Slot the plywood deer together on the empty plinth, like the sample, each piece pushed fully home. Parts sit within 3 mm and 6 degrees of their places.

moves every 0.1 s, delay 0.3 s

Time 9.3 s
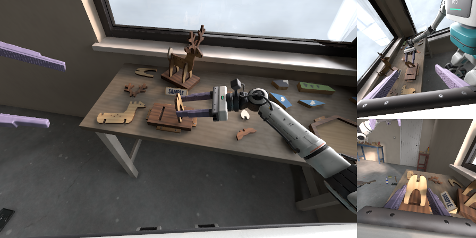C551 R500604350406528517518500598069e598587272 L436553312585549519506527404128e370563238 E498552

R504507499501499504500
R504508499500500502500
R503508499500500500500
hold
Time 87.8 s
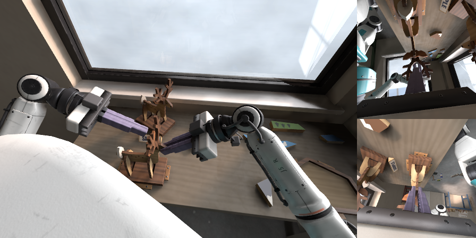C546 R488603318422562509489500401008e572584248 L477582319587547490511500599000e394591267 E535546

R500501500500500500500 L512506499500499499500
L511506499
R500500500 L510506499e500500498
L507506500
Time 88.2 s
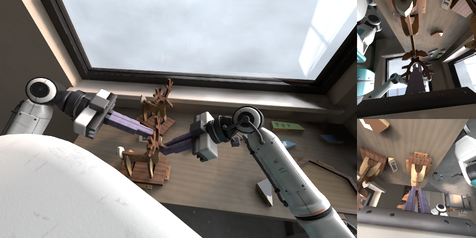C546 R488603318421561509489500401008e572585247 L481584318588547490511500599000e395592267 E535546

L502506500
R500498500 L499506500500500502500
R499497500500500501500 L499507500500500503500
R499496500 L499507500
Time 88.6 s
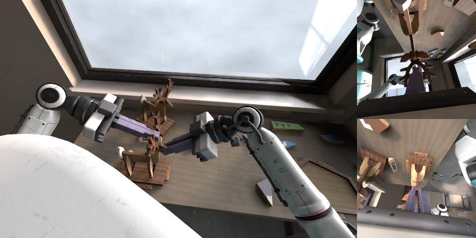C546 R488603318421561509489500401008e572584247 L485587318588547490511500599000e396592266 E535546

L499510500500500502500
L499513500
R499495500 L500514500
R499494501 L499514500499499503500
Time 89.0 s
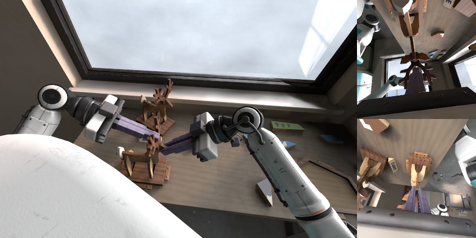C546 R488603318421561509489500401008e572585247 L485588318587548491511500599000e395592266 E535546

R499492501501500502500 L499514500499499505500
hold
L498511500500500503500
R499495500 L498507500500500501500
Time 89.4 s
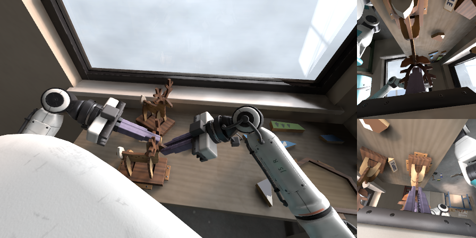C546 R488603318422562508489500401008e572584247 L485591318587548491510500599000e396593265 E535546

R499497500500500501500 L499502500500500500500
R500499500 L500496500500500500500
R501501500 L499491500500500499500
R502503499500500500500 L494488500
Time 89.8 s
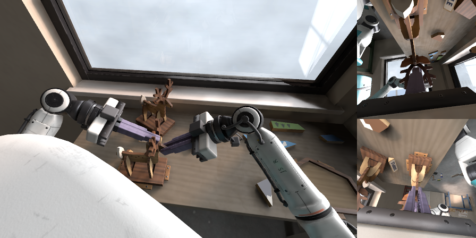C546 R488603318422561509489500401008e572584247 L485591318587548491510500599000e396593264 E535546

L488490501
L485492501
L485492501
L491495501
